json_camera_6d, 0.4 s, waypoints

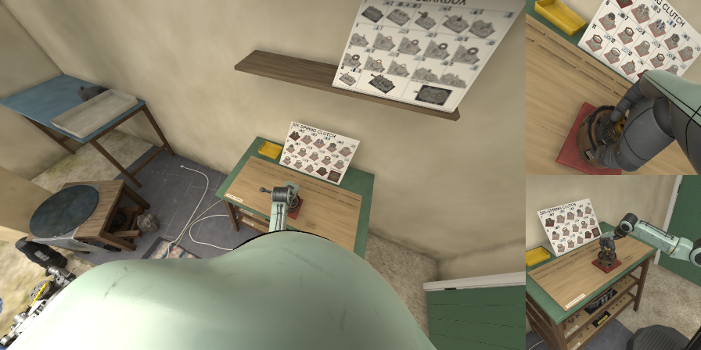R 123 125 951, 0 59 81, 53 -68 50, 29, tips 19 22 149, 20 87 149, 8 52 89, -13 48 80. Base. Camera 966, 0 -59 -81
{"arm": {"position": [0.123, 0.125, 0.951], "rotation": [-0.847, -0.430, 0.313, 0.532, -0.684, 0.499], "gripper": 0.029, "thumb": [0.019, 0.022, 0.149], "index": [0.020, 0.087, 0.149], "middle": [0.008, 0.052, 0.089], "ring": [-0.013, 0.048, 0.080]}, "base": [0.000, 0.000, 0.000]}

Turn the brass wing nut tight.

{"arm": {"position": [0.164, 0.136, 0.942], "rotation": [-0.936, -0.288, 0.203, 0.352, -0.760, 0.546], "gripper": 0.031, "thumb": [0.019, 0.021, 0.149], "index": [0.019, 0.091, 0.150], "middle": [0.007, 0.052, 0.089], "ring": [-0.013, 0.048, 0.080]}, "base": [0.000, 0.000, 0.000]}
